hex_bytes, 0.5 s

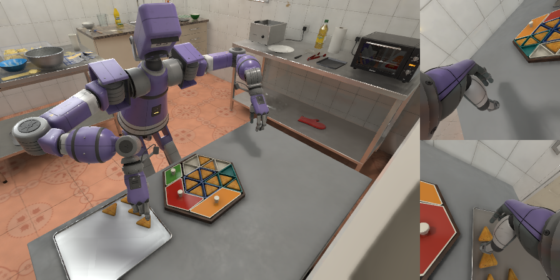R -203 655 454, 3 100 1, 27 0 -96, 40, tips 15 9 124, 15 84 125, 6 44 74, -10 40 66. L 225 594 877, 0 100 0, -35 0 93, 50, tips 15 -15 125, 24 -79 126, 7 -79 125, -10 -40 66. Base. Camera 1602, 1 62 79, 100 -2 0

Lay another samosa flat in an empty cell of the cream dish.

75989F8627F87BE89894E8008008008008008008008008008008008008008008008008008007C4800800800800800800800800800800800800800800800
